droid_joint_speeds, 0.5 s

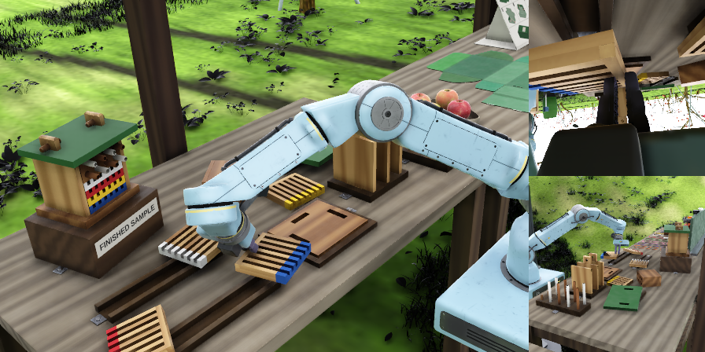R joints -46 53 18 65 -75 112 -74, 462 427 82, 16 -55 -82, 96 28 0, 9. Torso joints 472. Base. Camera -295 1087 771, 64 -60 -47, -71 -70 -8

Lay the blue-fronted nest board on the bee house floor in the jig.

[0.40, -0.36, 0.09, 0.80, 0.25, -0.46, 0.51, 1.00, 0.000, 0.000, 0.000, 0.000]
